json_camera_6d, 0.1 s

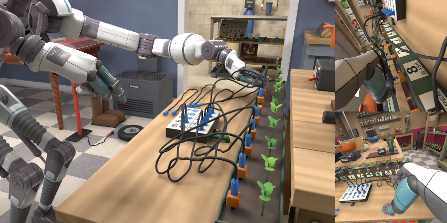R -147 -43 694, 39 52 76, 81 20 -56, 50, tips 21 9 154, 21 106 155, 9 55 93. L 356 -109 1064, 91 39 -13, 26 -31 91, 0, tips 24 -43 133, 28 -69 136, 8 -55 79. Base. Camera 409, 0 -93 -37
{"right": {"position": [-0.147, -0.043, 0.694], "rotation": [0.444, -0.830, 0.338, 0.806, 0.205, -0.555], "gripper": 0.050, "thumb": [0.021, 0.009, 0.154], "index": [0.021, 0.106, 0.155], "middle": [0.009, 0.055, 0.093]}, "left": {"position": [0.356, -0.109, 1.064], "rotation": [-0.312, 0.867, 0.389, 0.263, -0.315, 0.912], "gripper": 0.000, "thumb": [0.024, -0.043, 0.133], "index": [0.028, -0.069, 0.136], "middle": [0.008, -0.055, 0.079]}, "base": [0.000, 0.000, 0.000]}

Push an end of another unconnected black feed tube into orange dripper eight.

{"right": {"position": [-0.147, -0.044, 0.694], "rotation": [0.444, -0.830, 0.338, 0.806, 0.205, -0.555], "gripper": 0.050, "thumb": [0.022, 0.009, 0.153], "index": [0.021, 0.106, 0.155], "middle": [0.009, 0.055, 0.092]}, "left": {"position": [0.356, -0.106, 1.065], "rotation": [-0.311, 0.866, 0.390, 0.263, -0.316, 0.912], "gripper": 0.000, "thumb": [0.025, -0.050, 0.130], "index": [0.029, -0.061, 0.132], "middle": [0.008, -0.055, 0.079]}, "base": [0.000, 0.000, 0.000]}
